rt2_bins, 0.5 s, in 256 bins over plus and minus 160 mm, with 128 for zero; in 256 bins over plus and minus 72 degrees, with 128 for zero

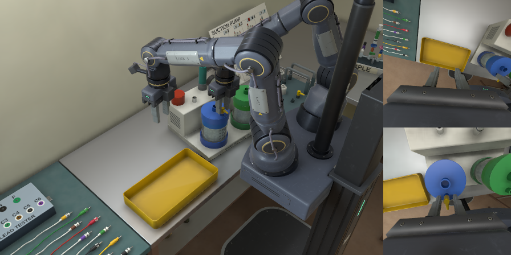R 324 104 206, 0 0 -100, -11 -99 0, 28. L 350 377 324, -1 0 -100, 17 -99 0, 39. Base. Camera -383 999 1121, 52 -54 -66, -72 -70 0

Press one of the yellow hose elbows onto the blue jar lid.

0 128 128 137 128 128 128 189 128 128 128 128 128 128 166 128 128 128
